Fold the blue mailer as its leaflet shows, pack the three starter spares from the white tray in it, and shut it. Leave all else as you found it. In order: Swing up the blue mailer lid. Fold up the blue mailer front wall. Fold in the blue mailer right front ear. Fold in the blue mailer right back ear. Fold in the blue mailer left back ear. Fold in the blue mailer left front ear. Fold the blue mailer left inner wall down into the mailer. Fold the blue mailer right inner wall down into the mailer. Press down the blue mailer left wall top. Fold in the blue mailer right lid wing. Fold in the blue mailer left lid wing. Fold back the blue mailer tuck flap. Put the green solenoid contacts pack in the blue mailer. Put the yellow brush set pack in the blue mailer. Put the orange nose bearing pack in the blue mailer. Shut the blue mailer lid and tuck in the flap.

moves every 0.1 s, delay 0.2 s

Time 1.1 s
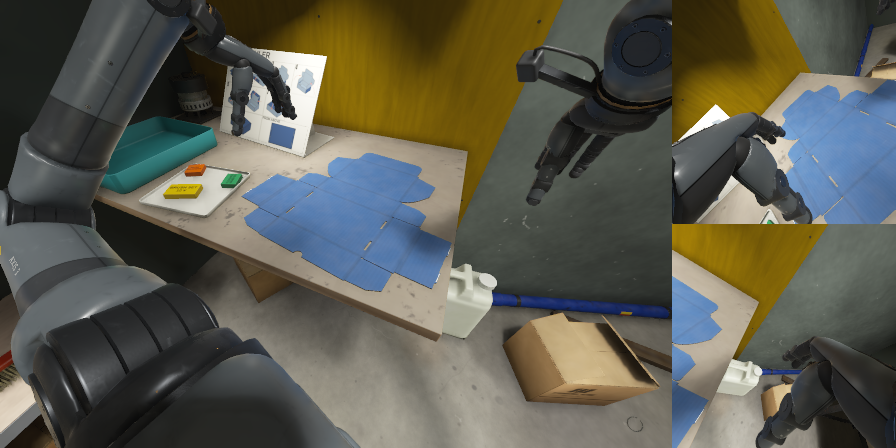C543 R583553326500600500567500574096t517487622i529606624m506607625r482607621e609527232 L470544364500600501433501425096t517513622i529394623m506393625r482393621e404559305 E542542

hold
E510499
E534497
E567493
E598490
E617488
E620488
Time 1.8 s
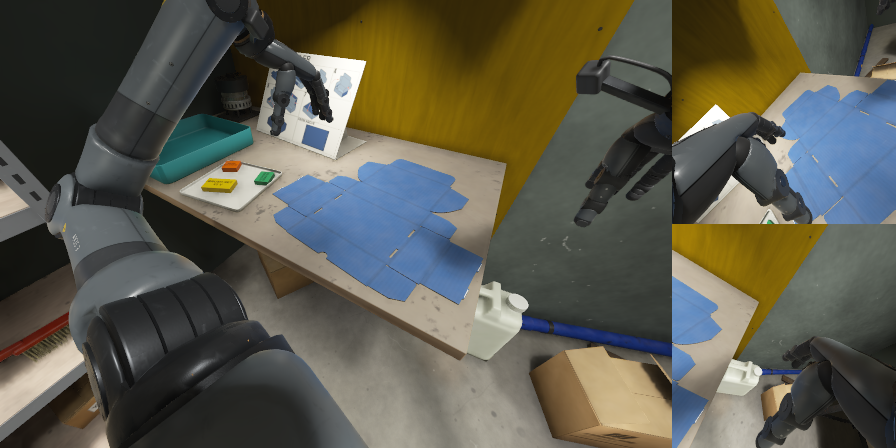C541 R610554297500600500586500551096t517487622i529606624m506607625r482607621e606528200 L513545367500600501414501449096t517513622i529394623m506393625r482393621e432560330 E559541

E606489
E577492
hold
hold
hold
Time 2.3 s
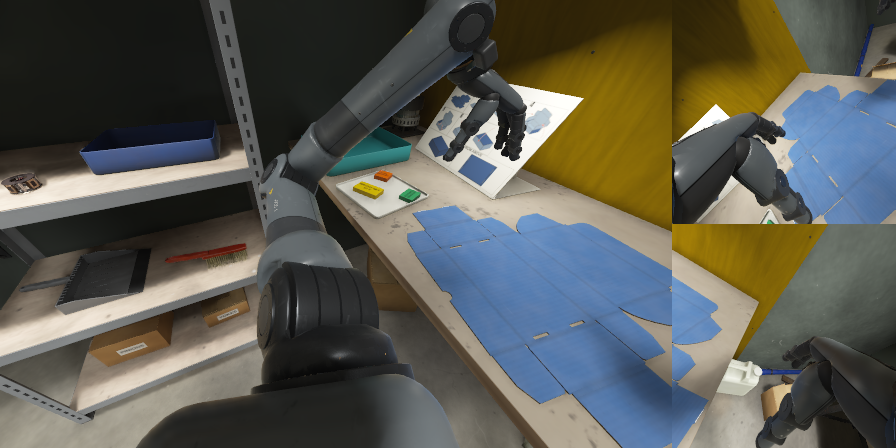C538 R631555243500600500600500509096t517487622i529606624m506607625r482607621e585529157 L575546348501600500400501491096t517513622i529394623m506393625r482393621e486561350 E585538

hold
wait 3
E495501
E477503
E449507
E416511
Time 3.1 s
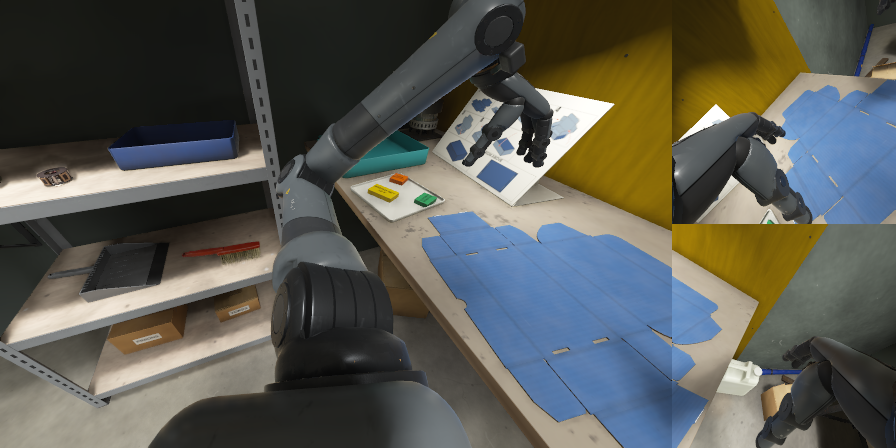C539 R631555244500600500600500509096t517487622i529606624m506607625r482607621e586529157 L574546349501600500400501491096t517513622i529394623m506393625r482393621e485561350 E584538

E387515
E365517
E352519
E348519
E354519
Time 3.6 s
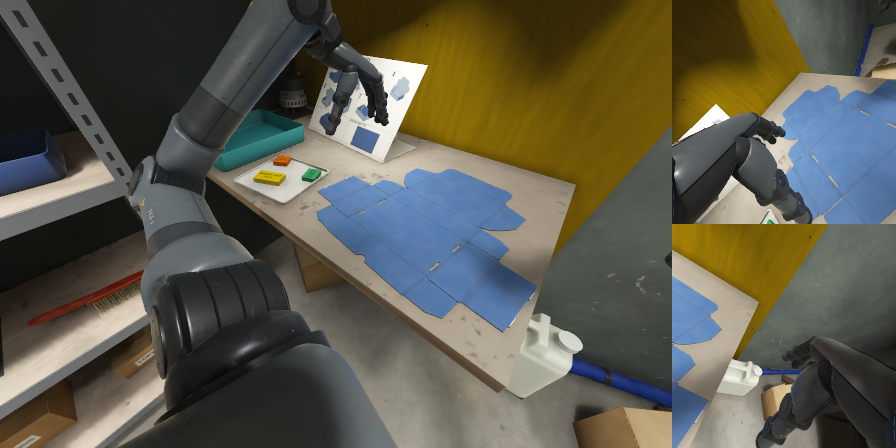C544 R589553321500600500571500570096t517487622i529606624m506607625r482607621e609527225 L478543366500600501429501429096t517513622i529394623m506393625r482393621e409559311 E545543

E371517
E396513
E428509
hold
hold
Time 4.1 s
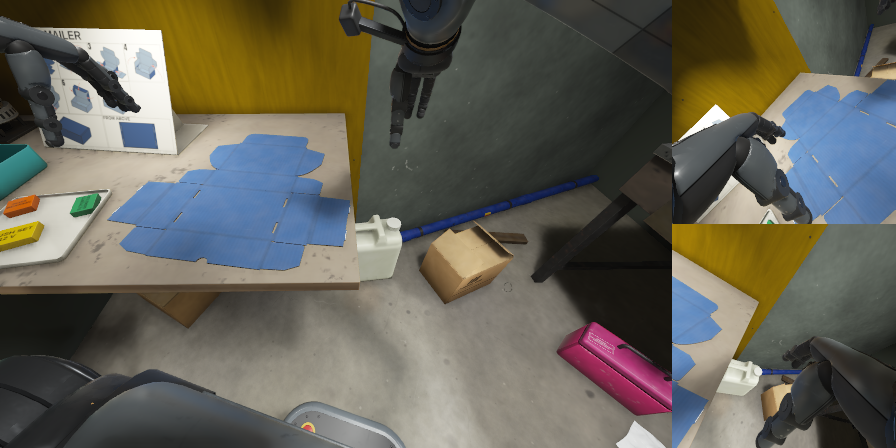C548 R519551354500600500518500598096t517487622i529606624m506607625r482607621e590525287 L402541327500600501482501402096t517513622i529394623m506393625r482393621e376557242 E510548

hold
hold
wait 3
R500499500 L500499500
R500496500e500496500 L500496500e500496500
R500491500e500491500 L500491500e500491500
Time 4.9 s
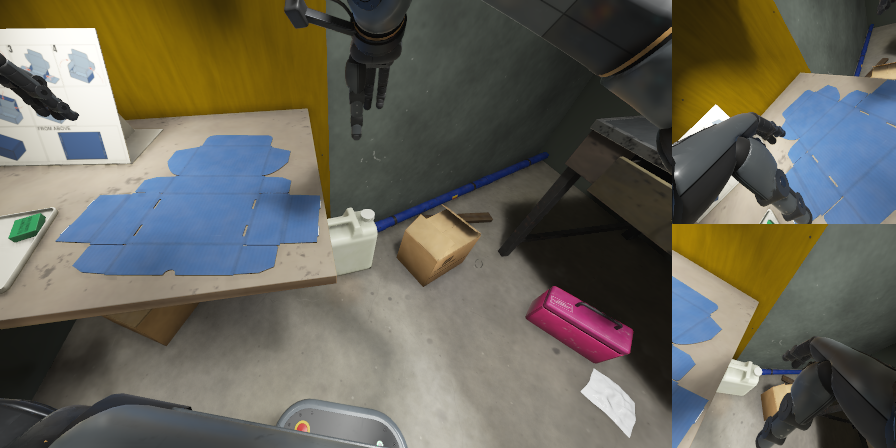C548 R514551354500600500515500599096t517487622i529606624m506607625r482607621e587525290 L398541324500600501486501401096t517513622i529394623m506393625r482393621e376556238 E508548

R500486499e500486500 L500486499e500486500
R500482499e500482500 L501482499e500482500
R500478500e500479500 L501478500e500478501
R501474500e499477500 L500474500e500476502
R501475500e499477500 L500475500e500477502
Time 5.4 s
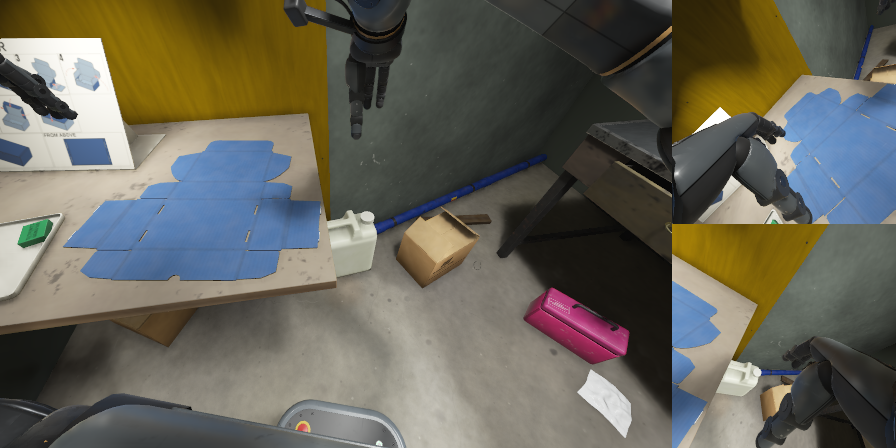C548 R514550354500600500515500599096t517487622i529606624m506607625r482607621e587524290 L398541324500600501485501401096t517513622i529394623m506393625r482393621e376555238 E508548

R500477500e500478500 L500477500e500478501
R500478500e500478500 L500478500e500478500
R500479500e500478500 L500479500e500479499
R500480500e500479500 L500479500e500479499
R500479500e500479500 L500479500e500479500
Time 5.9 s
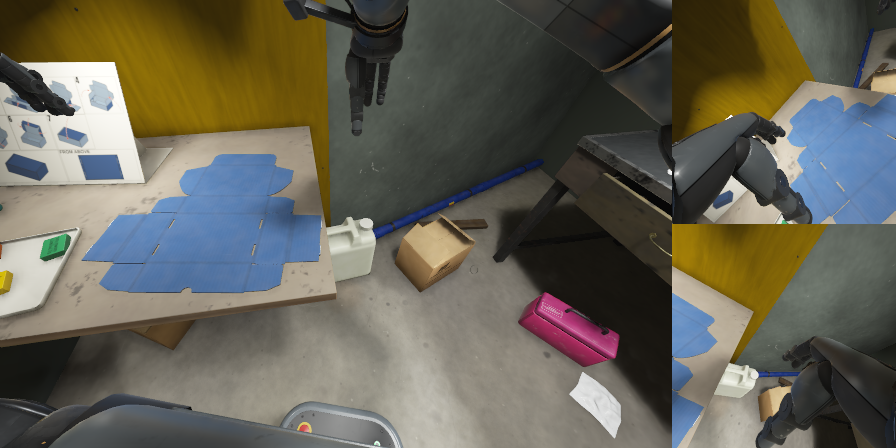C548 R514549354500600500515500599096t517487622i529606624m506607625r482607621e587523289 L398540324500600501486500401096t517513622i529394623m506393625r482393621e376554238 E508548

R500478500e500479500 L501478500e500479500
R500478499e500479500 L501478499e500479500
R500480499e500480500 L500480499e500480499
R500480500e500480500 L500480500e500480500
R500480500e500480500 L500480500e500480500
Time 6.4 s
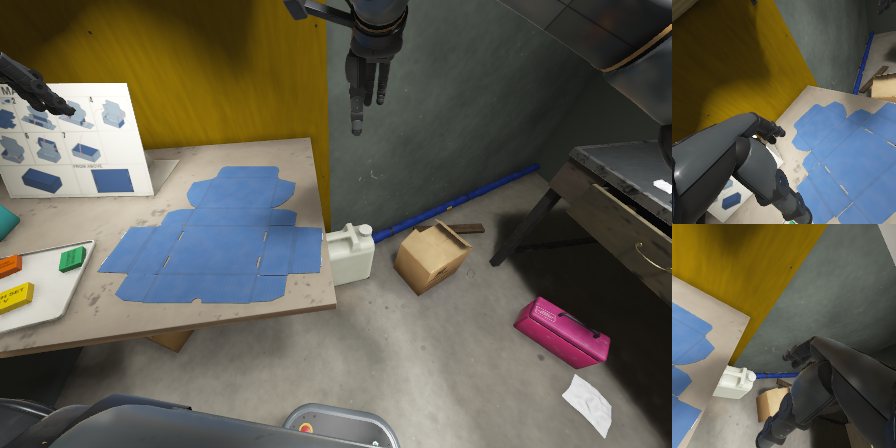C548 R514549354500600500515500599096t517487622i529606624m506607625r482607621e587523289 L398539324500600501486501401096t517513622i529394623m506393625r482393621e376554238 E508548

R500480500e500480500 L500480500e500480500
R501481500e500480500 L500481500e500481500
R501481500e501481500 L500481500e500481500
R500480500e500480500 L500480500e500480500
R500480500e500479500 L500479500e500480500
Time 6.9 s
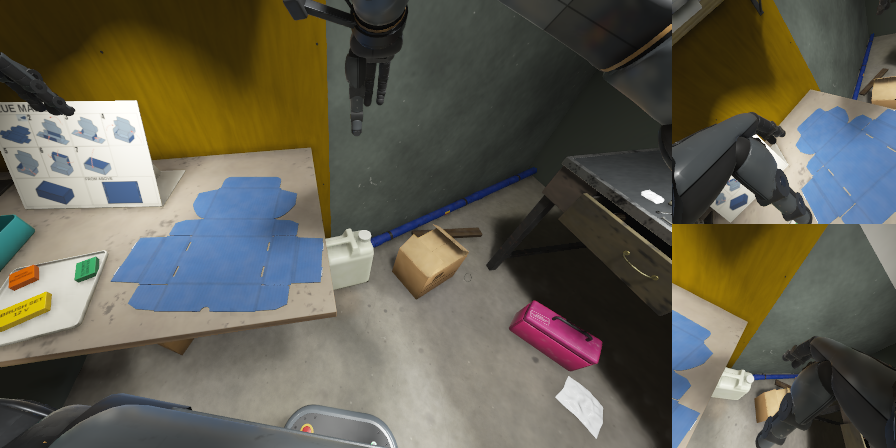C548 R514549354500600500515500599096t517487622i529606624m506607625r482607621e587524290 L398540324500600501486501401096t517513622i529394623m506393625r482393621e376556238 E508548

R500479500e500479500 L500479500e500479500
R500480499e500480500 L500481500e500480499
R500485499e501483500 L501485499e500483498
R500490500e501487500 L501490499e500488498
Re501493500 L500495500
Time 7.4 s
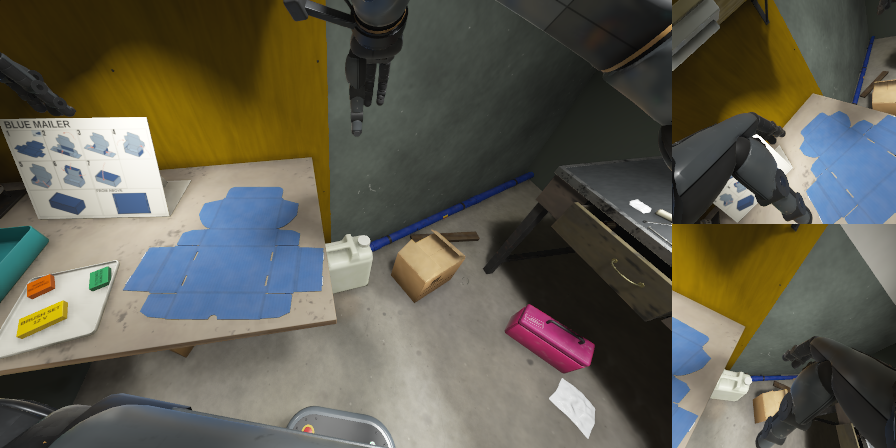C548 R514550354500600500515500599096t517487622i529606624m506607625r482607621e587525290 L398540324500600501485501401096t517513622i529394623m506393625r482393621e376556238 E508548

hold
hold
hold
hold
hold
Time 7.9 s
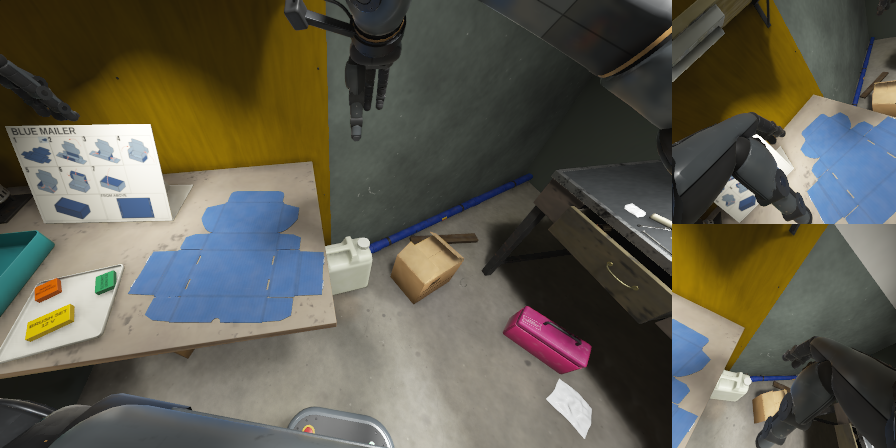C548 R514551354500600500515500599096t517487622i529606624m506607625r482607621e587525290 L398541324500600501485501401096t517513622i529394623m506393625r482393621e376556237 E508548

R500499499
R497501498499500503500
R492503496498500506500
R488505494496499510500e504505500
R483507490494499513500e504506500
R479507487492500517500e506509500
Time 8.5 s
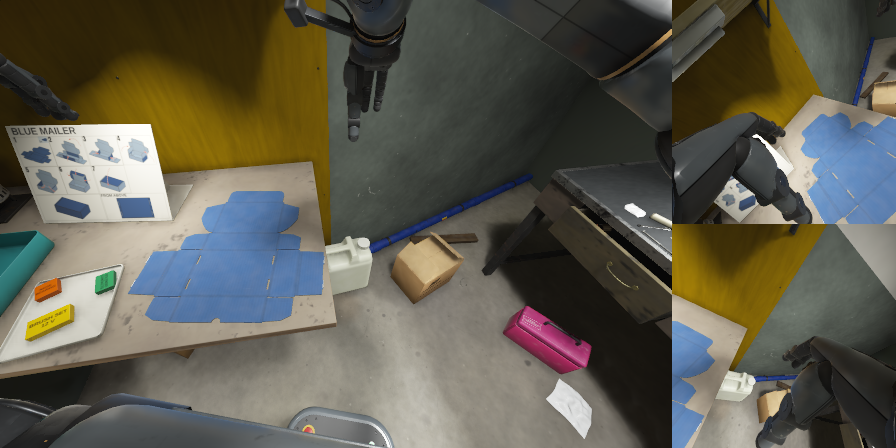C548 R511552353494600497514503599096t517487622i529606623m506607625r482607621e588527290 L398541324500600501485501401096t517513622i529394623m506393625r482393621e376556238 E508548

R475505484490500521500e507511500
R472502481488502525500e508513500
R470498478485503528500e508515500
R469492476481505531500e508517500
R470485476478507534500e511519498
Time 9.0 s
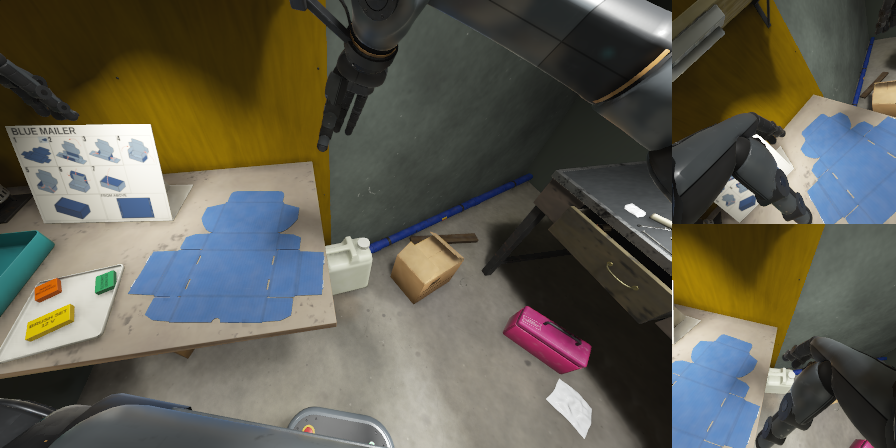C548 R496554344456588480510526596096t517487622i529606623m506607625r482607621e592533290 L398541324500600501485501401096t517513622i529394623m506393625r482393621e376556238 E508548

R473477478474509536500e512520497
R478469482469510538500e511522497
R485462488465512539500e511523496
R494458496460514539500e512523494
R504456507456515538500e513524493
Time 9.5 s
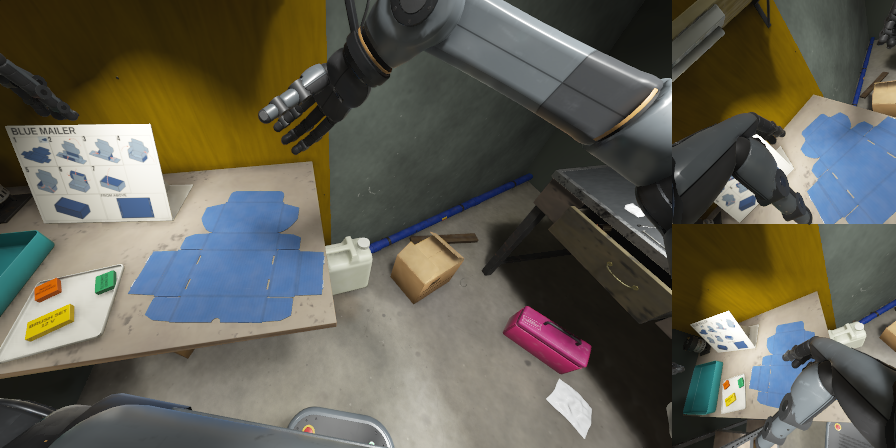C548 R479537331408517464488574566096t517487622i529606623m506607625r482607621e598543288 L398541324500600501485501401096t517513622i529394623m506393625r482393621e376556238 E508548

R515457519452515538500e513525491
R525463530448515538500e513525490
R534475540444515537500e512527489
R542489549441515536500e512527487
R547506553440514535500e512524486
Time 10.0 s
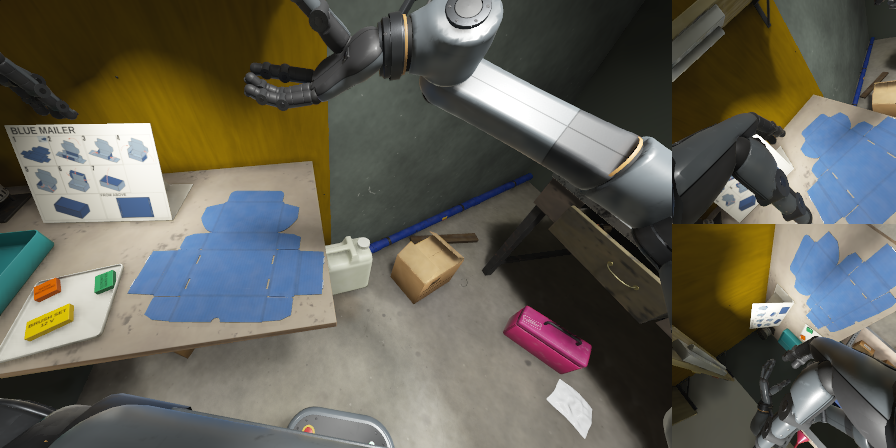C548 R489514345423439518438578498096t517487622i529606623m506607625r482607621e604556284 L398541324500600501486501401096t517513622i529394623m506393625r482393621e376556238 E508548

R550524553439513535500e511525485
R550541550439513534500e511523484
R547557543439512532500
R543571533440511531500
R539581522441512529500
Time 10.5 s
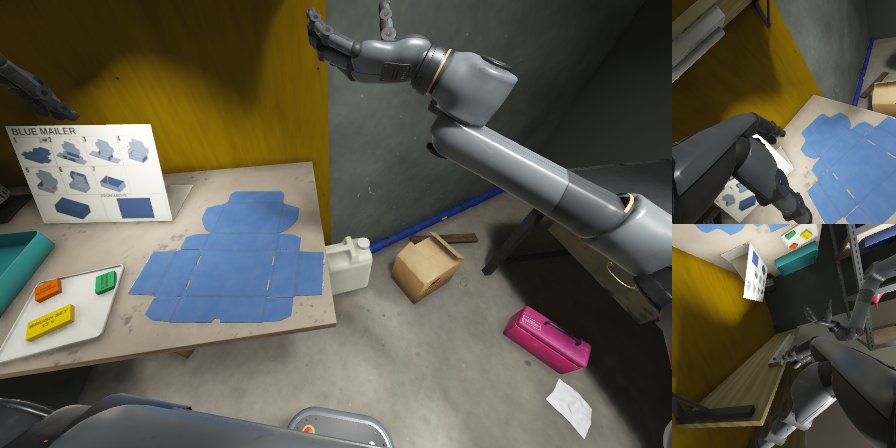C548 R517532375472475593405497470096t517487622i529606623m506607625r482607621e611568275 L398541324500600501485501401096t517513622i529394623m506393625r482393621e376556238 E508548

R535591510443513527500e505529480
R534596499446514524500e502536477
R537593489453514519500e502534473
R545583484461514512500e504528470
R549573481468514506500e505522470
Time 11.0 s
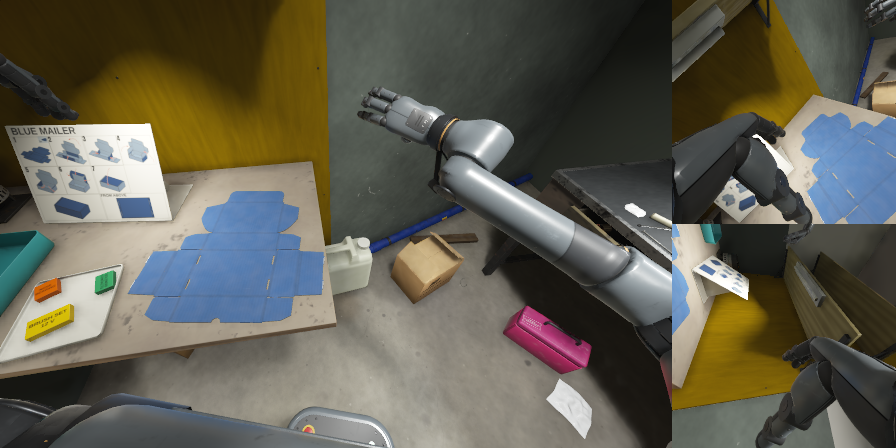C548 R536579380485556581418447522096t517487622i529606623m506607625r482607621e613584263 L398541324500600501485501401096t517513622i529394623m506393625r482393621e376556238 E508548

R547564477472513504500e505517472
R542556474475512503500e504514473
R536548473478510502500e503512476
R530542472480508502500e502509479
R524534474483507502500e502507482
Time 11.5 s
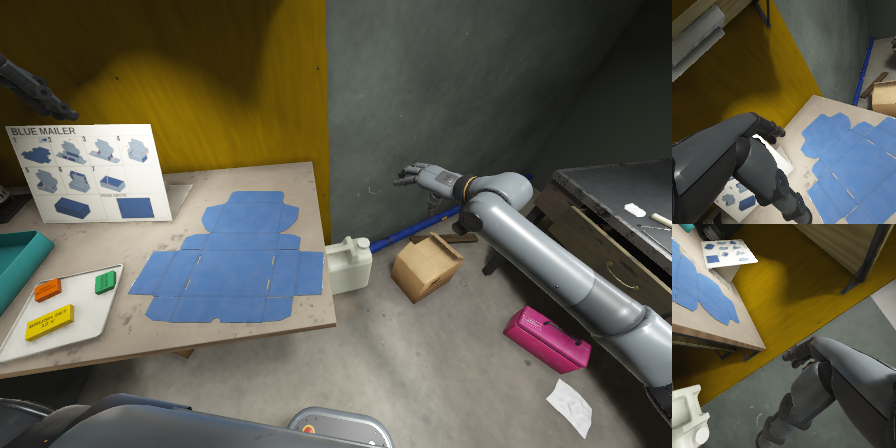C548 R563620364492592538437466570096t517487622i529606623m506607625r482607621e616593248 L398541324500600501485501401096t517513622i529394623m506393625r482393621e376556238 E508548

R519527477486506502500e501505485
R514520482490504502500e501503488
R510513487493502501500e501502492
R506508492495501500500
R502503497498501500500
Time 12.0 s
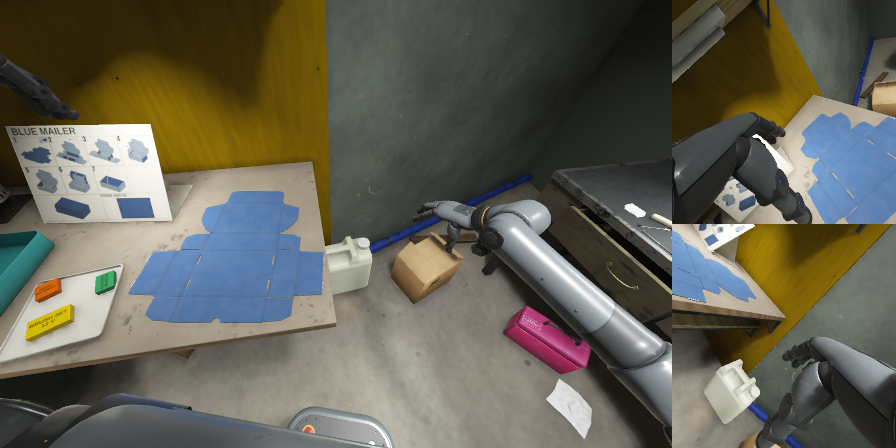C548 R573634351490598516445481581096t517487622i529606623m506607625r482607621e616596240 L398541324500600501485501401096t517513622i529394623m506393625r482393621e376556238 E508548

hold
hold
hold
L499501501
L496505504500499499500
L492510508501499497500e500511500
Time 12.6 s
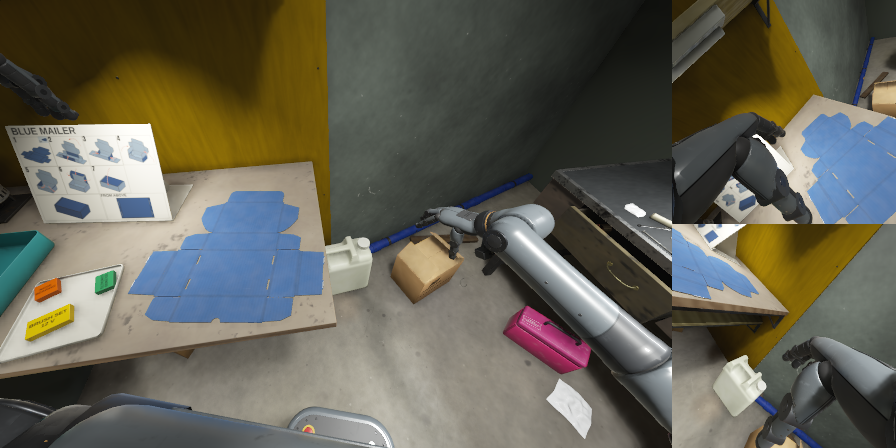C548 R573635350490598514446483582096t517487622i529606623m506607625r482607621e617596239 L398541324500600501485501401096t517513622i529394623m506393625r482393621e376556238 E508548

L489516512501499496500e501516504
L486523516501498495500e502520505
L485530521502498495500e503522504
R500501500 L486538525502498494500e504526505
L489545528501499494500e506529509
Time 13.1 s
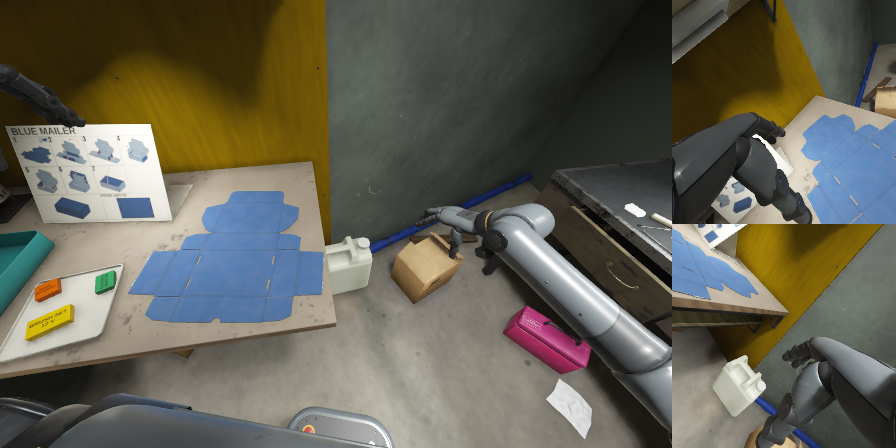C548 R573635351490598514446483582096t517487622i529606623m506607625r482607621e617596239 L392552332508600503489504401096t517513622i529394623m506393625r482393621e377565239 E508548

L494553532501500494500e509533513
L503559536501501495500e513537517
L513563539501503496500e516537519
L525566541502505496500e519536521
L538567541502506498500e522535523
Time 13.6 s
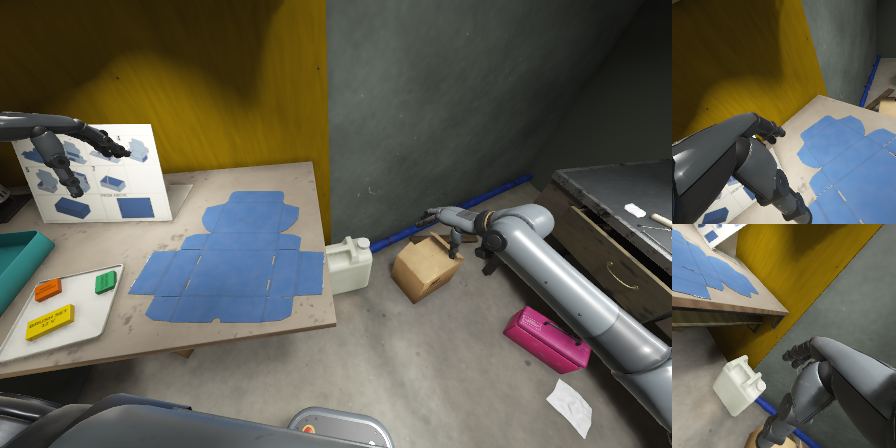C548 R573635351490598515446483582096t517487622i529606623m506607625r482607621e617596239 L392582350518598504488506401096t517513622i529394623m506393625r482393621e382583248 E508548

L550564539502508500500e526533526
L562559537502511501500e528529527
L572554534503513501500e530526528
L577546530505514503500e531522527
L580538524506515504500e532518525
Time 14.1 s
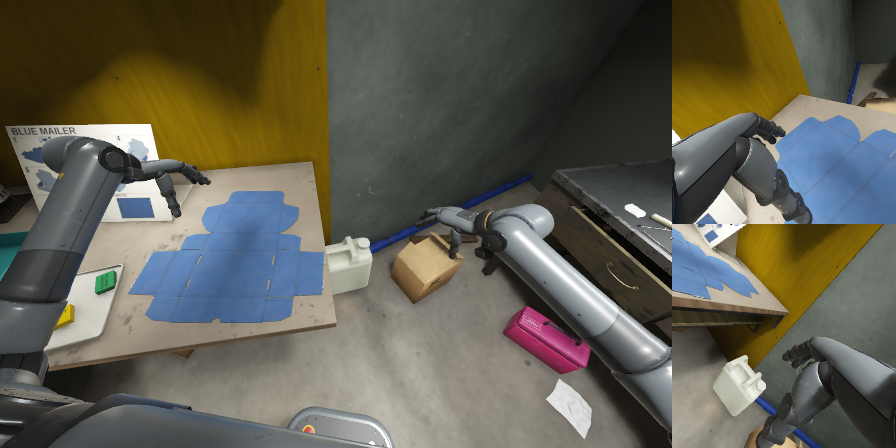C548 R573635351490598515446483582096t517487622i529606623m506607625r482607621e617596239 L416613369520598502473508404096t517513622i529394623m506393625r482393621e397599262 E508548

L580530518506515504500
L576523512506514504500
L569517508507514504500
L560512505507512503500
L548508502505509502500
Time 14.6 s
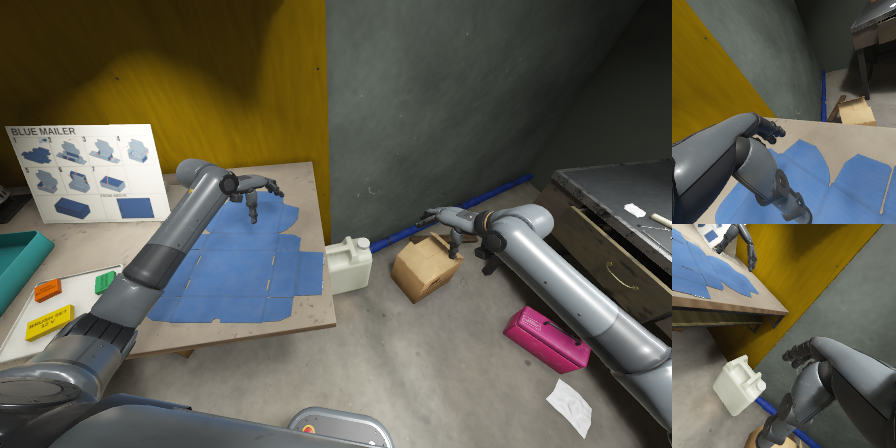C548 R573635351490598514446483582096t517487622i529606623m506607625r482607621e616596239 L461632381513599508444514418096t517513622i529394623m506393625r482393621e412606275 E508548

L535504500504507502500
L521502499503505501500
L509501500
hold
L499500500500500500500
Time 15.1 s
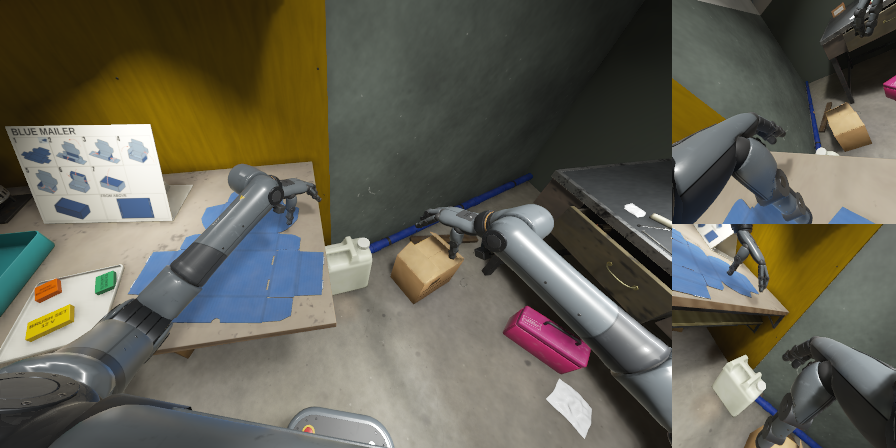C548 R573635351490598514446483582096t517487622i529606623m506607625r482607621e616596239 L478635382512598513435517426096t517513622i529394623m506393625r482393621e419608279 E508548

hold
hold
B497500495
B491500483
B483501467
R502498497 L502498497 B476501452
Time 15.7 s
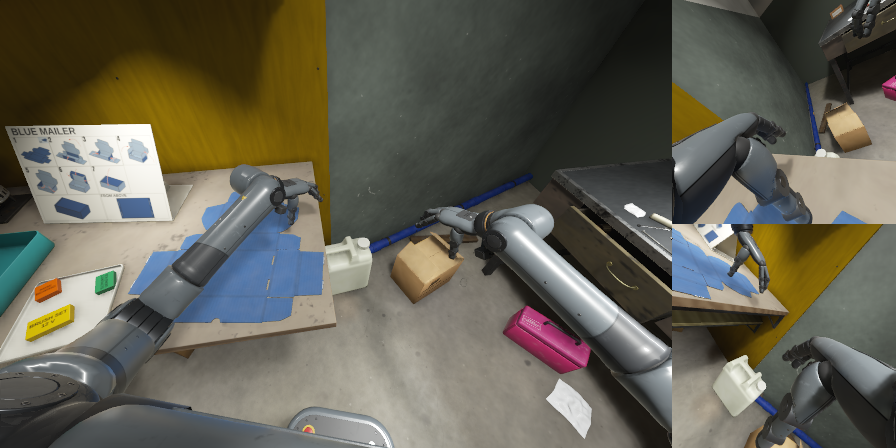C548 R573635350490599514446483582096t517487622i529606623m506607625r482607621e617596237 L478635381512599513435517426096t517513622i529394623m506393625r482393621e420608278 E508548

R503498496 B470502442
L502498498 B466502435
R500499498 B463502431
B463502431
L499499499 B464502432
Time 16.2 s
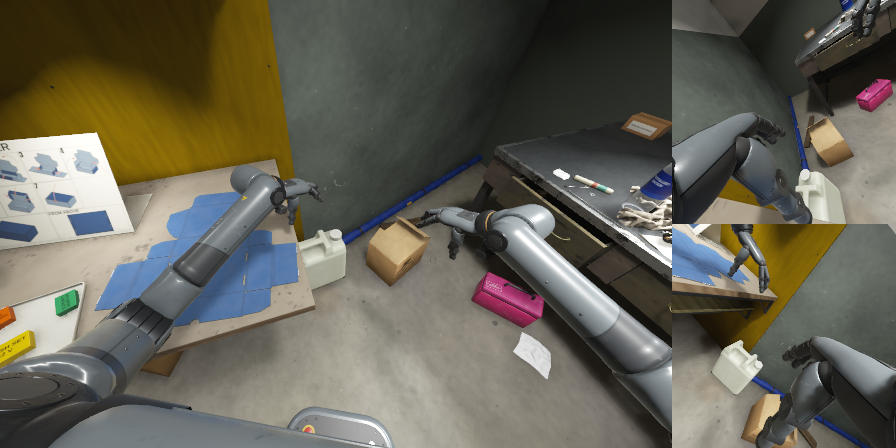C548 R573635350490598514446483582096t517487622i529606623m506607625r482607621e617596234 L478635382512598513435517426096t517513622i529394623m506393625r482393621e420608279 E508548

B466502437
B471502445
R499500501 B477501458
B484501472
R497501503 L497502502 B492501487
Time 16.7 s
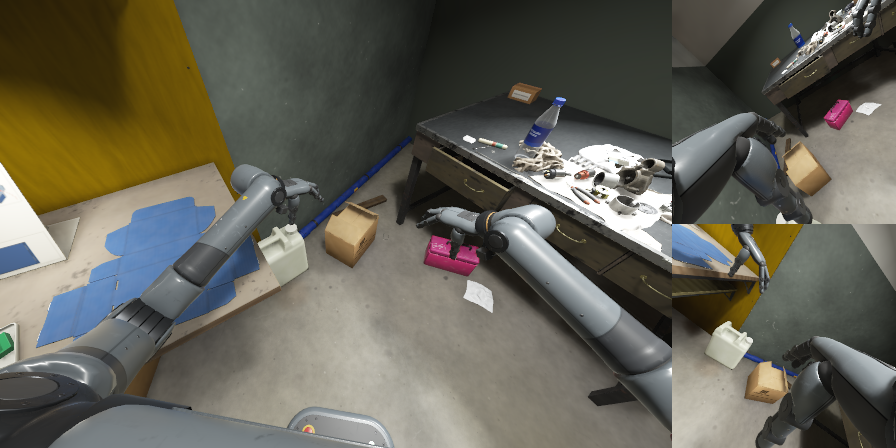C548 R574634351490598515446482582096t517487622i529606623m506607625r482607621e617596237 L479634382511598513435517426096t517513622i529394623m506393625r482393621e420608280 E508548

R497501503 L496502502 B498501500
B500501512
B499501522
B498500532
R499499499 B497500542
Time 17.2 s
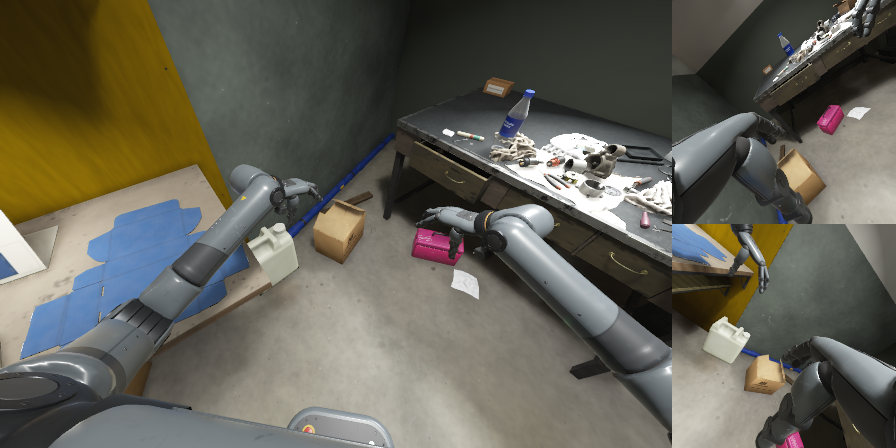C548 R573635350490598514446482582096t517487622i529606623m506607625r482607621e616596240 L478635381511599513435517426096t517513622i529394623m506393625r482393621e418608278 E508548

R498499500 L498499499 B496500551
B495500559
B495500566
L499500499 B494500571
B494500576
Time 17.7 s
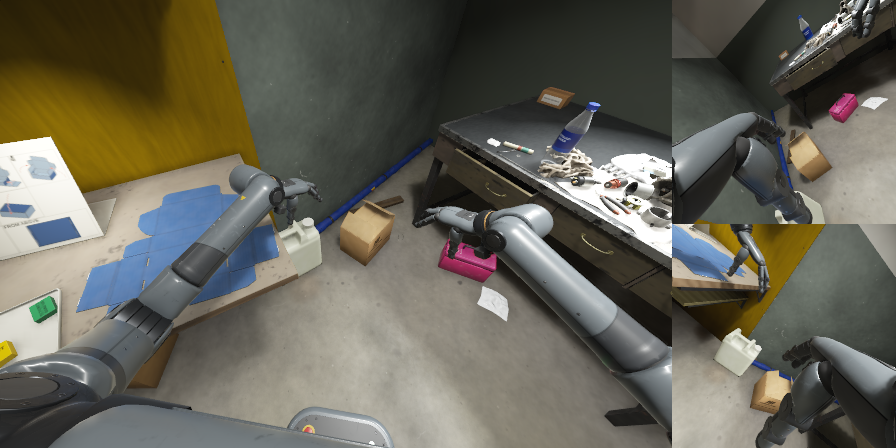C548 R573635351490598514446483582096t517487622i529606623m506607625r482607621e616596239 L478635381512598513435517426096t517513622i529394623m506393625r482393621e419608279 E508548

R499499499 B494500579
R499500500 B494500580
B494500580
B494500579
B494500575
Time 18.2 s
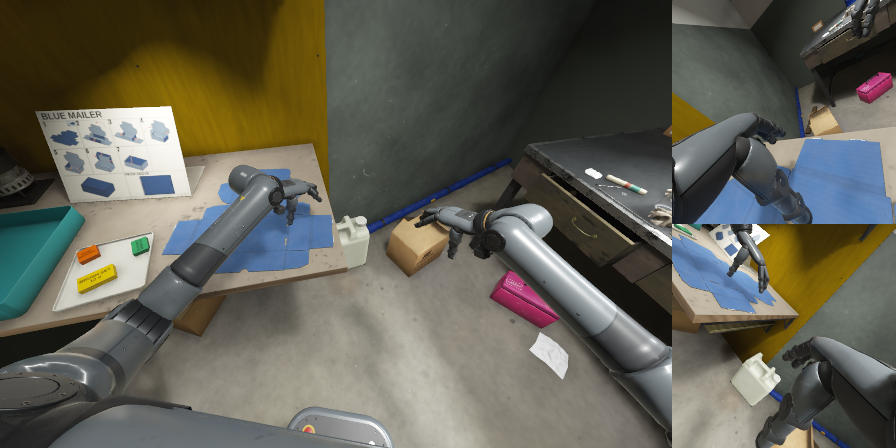C548 R573635351490598514446483582096t517487622i529606623m506607625r482607621e616596240 L478635381512598513435517426096t517513622i529394623m506393625r482393621e419608279 E508548

B494500571
B495500565
B495500557
B496500548
R501500499 B497500539
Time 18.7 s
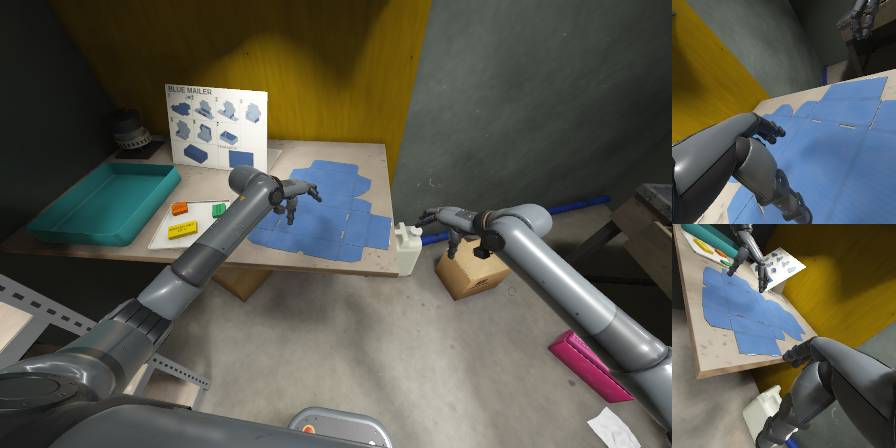C548 R573635351490598514446483582096t517487622i529606623m506607625r482607621e617596240 L478635381512598513435517426096t517513622i529394623m506393625r482393621e419608279 E508548

L502499500 B498501529
R502500500 B498501518
R502500500 B499501508
R502500499 L502500500
hold
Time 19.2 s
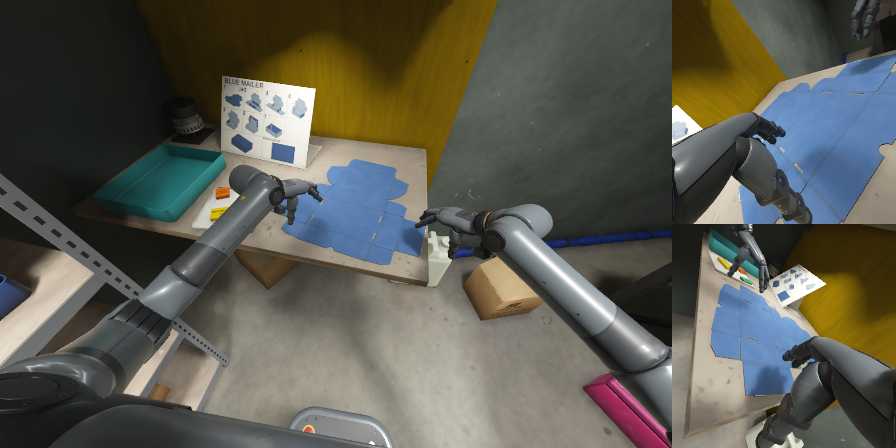C548 R573635351490598514446483582096t517487622i529606623m506607625r482607621e617596240 L478635381512598513435517426096t517513622i529394623m506393625r482393621e419608279 E508548

hold
hold
hold
Lt502499501i500499499 B500500500
Lt527482503i501490496m500494499r500498500
Lt554453493i502481490m500481496r499489496
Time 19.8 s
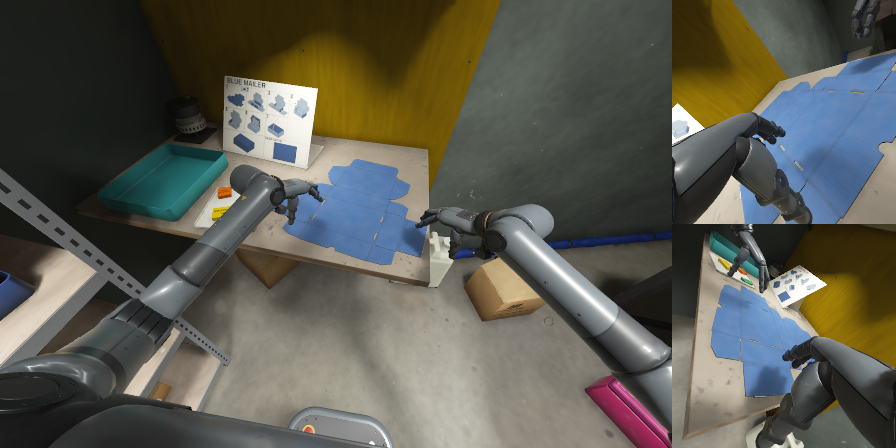C548 R573635351490598515446483582096t517487622i529606623m506607625r482607621e617596239 L478635381512598513435517426096t517512622i529394623m506393625r482393621e419608279 E508548

Lt558424474i504469478m500470490r498476488
Lt528410456i503472477m500464481r497473484
Lt494425458m500476485r497476482
Lm500487489
Lm500493493r499491491
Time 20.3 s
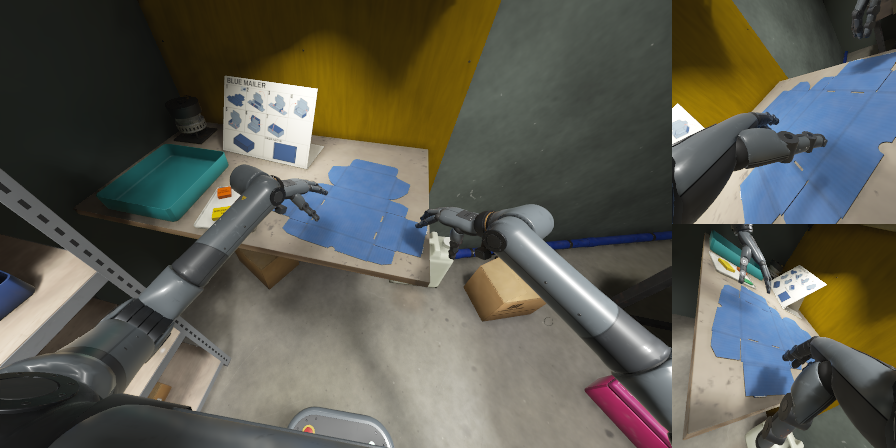C548 R573635351490598514446483582096t517487622i529606623m506607625r482607621e617596239 L478635381512598513435517426052t582429592i533362601m506358611r479368608e419608279 E508548

Lt488493497
Rt502501501i500501499 Lt493496498
Rt527518503i501510496m500506499r500502499
Rt554547493i502519490m500519496r499511496 Lt499499499
Rt558576474i504531478m500533488r498524488
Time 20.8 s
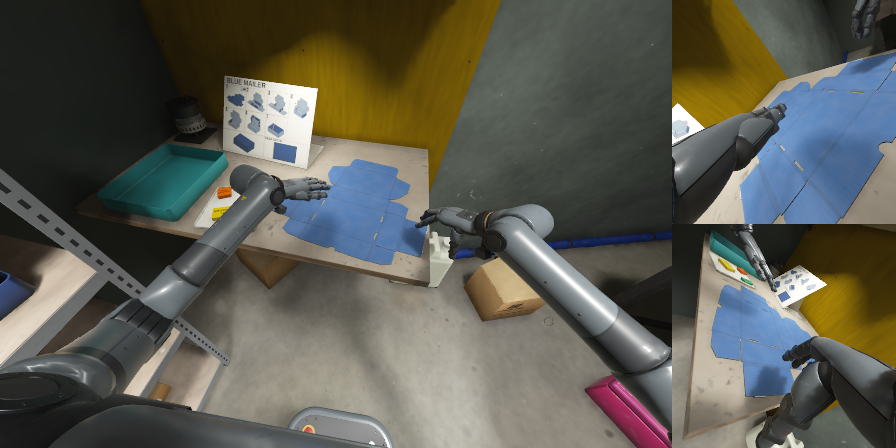C548 R573635351490598514446483582096t518488622i529606623m506607625r482607621e617596239 L478635381512598513435517426029t558397574i533357597m506347602r478356597e419608279 E508548

Rt528590456i503528477m500533484r497528483
Rt494575458m500523485
Rr499513490
Rm500508492r499509491
Rt489507497
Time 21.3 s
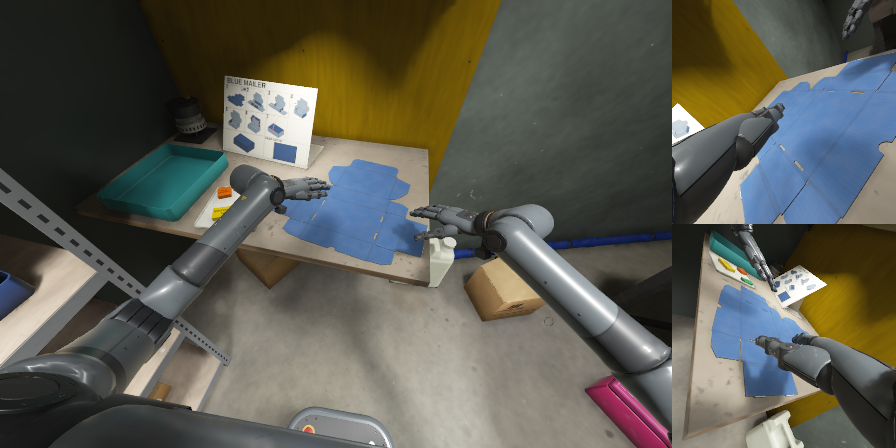C548 R573635351490598514446483582037t574591580i533642598m506646608r479636604e617596239 L478635381512598513435517426028t558397574i533357597m506347602r478356597e419608279 E508548

R499507500t493504498 L499507499
R498526499 L498526498
R497542499 L497543498500499500500
R497547500500499500500 L497547499
R498543500 L499544499
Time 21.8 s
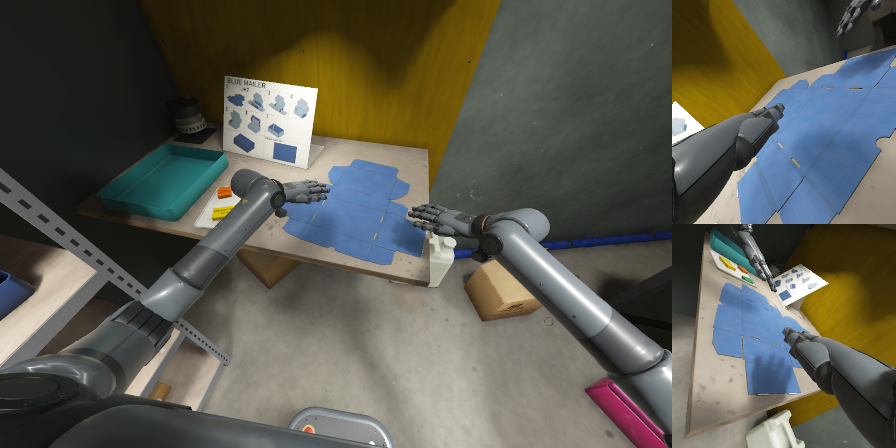C548 R573645350490598514446483582028t558603574i533643597m506653602r478644597e614600239 L477645381512598513435517426028t558397574i533357597m506347602r478356597e420610277 E508548

R500533500 L500533499
R500523500 L500522499
R500518499 L500517499
R500513499 L500515499
R500509500 L500513499r500501501
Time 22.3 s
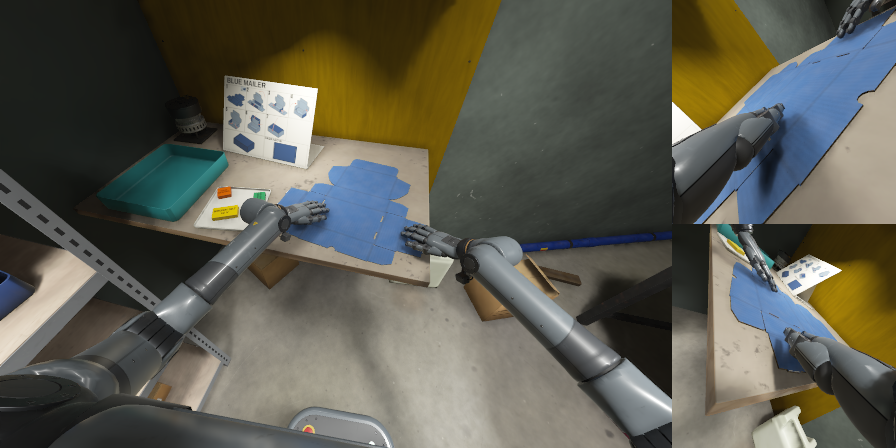C548 R572661351490598514445483582028t558603574i533643597m506654601r478644597e610604239 L477660381512598514435518426029t558397574i533357596m506345599r478355596e423613275 E508548

Rr500500501 Lm500504505
Rm500496505r500499502 Li500503503r500503503
Ri500498502 Li500503504m500505507r500504504
R500505497m500495506 L500508494i499504505m500506507r500504505
R500505488497500499500i500498503m500494507 L500506482496498503500m500506508r500503504
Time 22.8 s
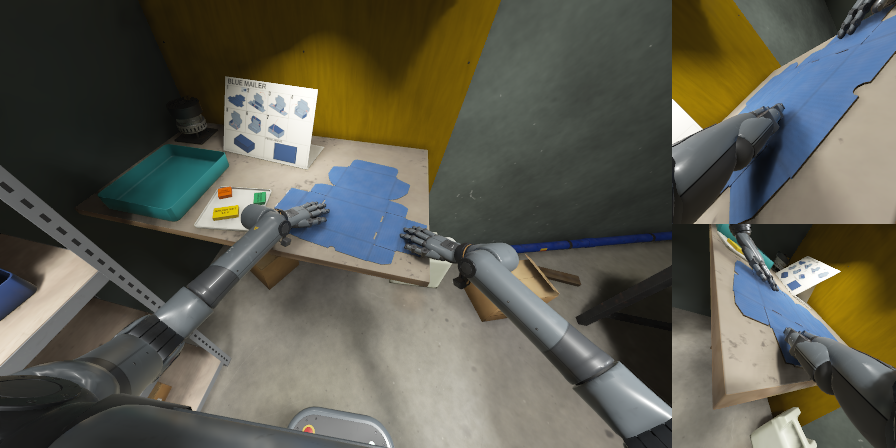C548 R572663351489598517446480581030t558603574i533644595m506656598r478646595e609605240 L477662382514598517436522426031t558397574i534355594m506343596r478354594e423613275 E508548

R500505478497501498500 L499505470496497503500
R501505472i500497503m500493508r500498503 L499505463496497502500m500507508r501505506
R501505472497500499500i500498502 L499505462496497502500i499505505m500507508
R501505474497500499500m500492509r500497503 L500506464496497503500i499505505m500507508
R501505475497501499500i500497503m500492509r501495505 L500507465496497503500m500508508r501504505
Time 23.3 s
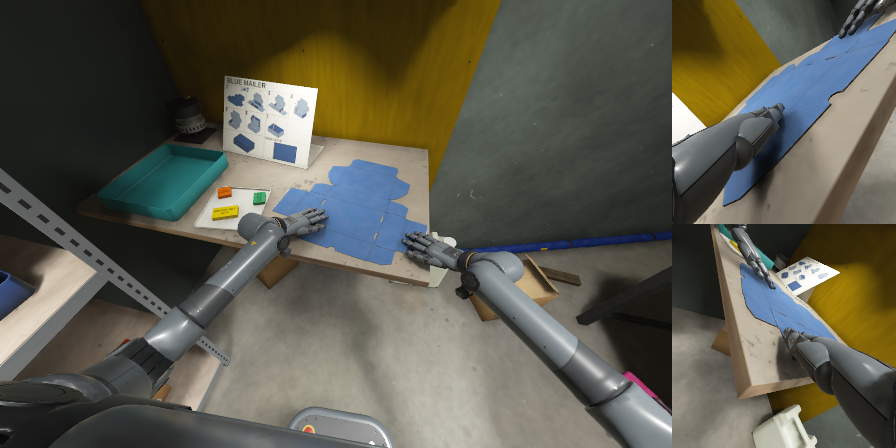C548 R572663341490598518447480582030t558603574i533644595m506655599r478645596e612605229 L477661367513598517440522423030t558397574i533357596m506345599r478355596e420618261 E508548

R500505475m500491509 L500507464496498502500i499504505m500509509
R500506473496501499500m500491509r500498502 L499507463496498502500
R501506473i500499501m500491509 L499508464496497502500m500509509
R501506473i500501499 L500508464495497502500m500509509r501504504
R501506474496501499500m500491510 L500508464495497503500m500509509
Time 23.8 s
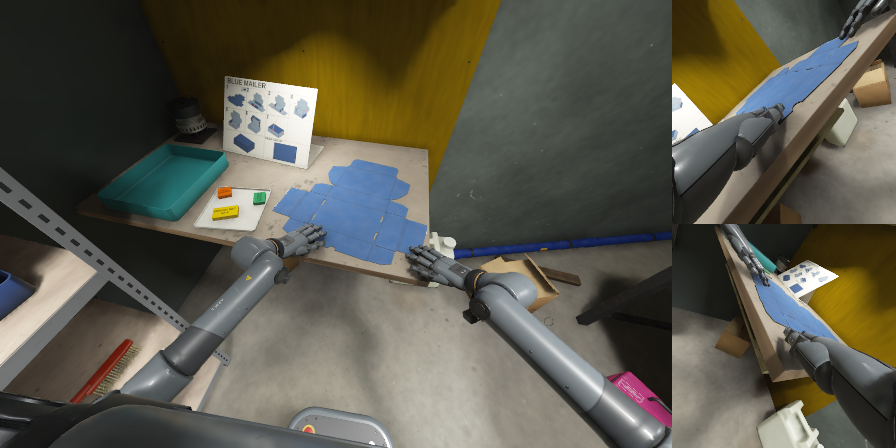C548 R572663329490598518448479583028t558603574i533641598m506654599r478644597e613603216 L478661351512598518444522420028t558397574i533358597m506346600r478356598e419621242 E508548

R500505479 L500508469495497503500i500503503m500509509
R500505488m500491510 L500508482m500510510r500503502
R500504496 L499508493m500510510
Li500501500r500501500
R501505499 Li500500499
